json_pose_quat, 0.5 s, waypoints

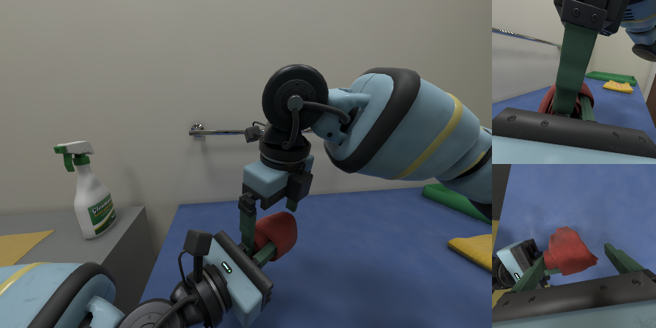R 525 -97 183, 20 1 -98, 56 -82 11, 110. L 514 -100 158, 56 -82 12, -81 -57 -17, 12. Base. Head -8 18. Camera 265 -13 375, 94 -13 -31, -14 -99 0
{"right": {"position": [0.525, -0.097, 0.183], "rotation": [0.025, 0.949, 0.298, 0.100], "gripper": 0.110}, "left": {"position": [0.514, -0.100, 0.158], "rotation": [0.294, 0.558, -0.360, 0.688], "gripper": 0.012}, "base": [0.000, 0.000, 0.000], "head": [-0.140, 0.315]}

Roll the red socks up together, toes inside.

{"right": {"position": [0.526, -0.099, 0.182], "rotation": [0.032, 0.949, 0.296, 0.102]}, "left": {"position": [0.508, -0.092, 0.158], "rotation": [0.292, 0.558, -0.361, 0.688]}}
